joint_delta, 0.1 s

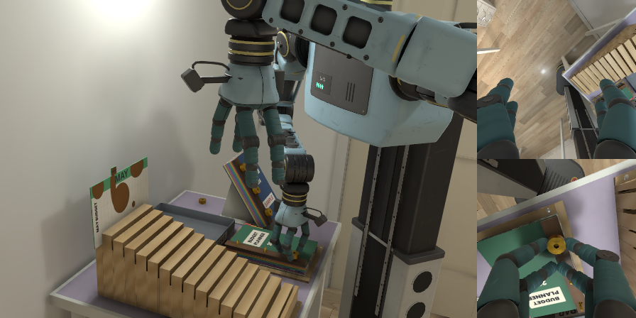R joints -13 42 -68 127 2 -83 47, 118 -114 59, 0 0 -100, 89 45 0, 18, tips 18 -17 131, 19 17 131, -19 8 127, -19 -7 127. L joints 98 58 -80 115 -79 103 -32, 415 218 443, 0 0 -100, 0 -100 0, 112, tips 19 66 131, 19 -66 131, -19 -66 131, -19 66 131. Torso joints 853. Base. Camera 681 778 663, -39 -86 -33, -92 40 6

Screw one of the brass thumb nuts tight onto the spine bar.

R386470589505442511788485t500508497i500488495m500499499r500502499 B500500500
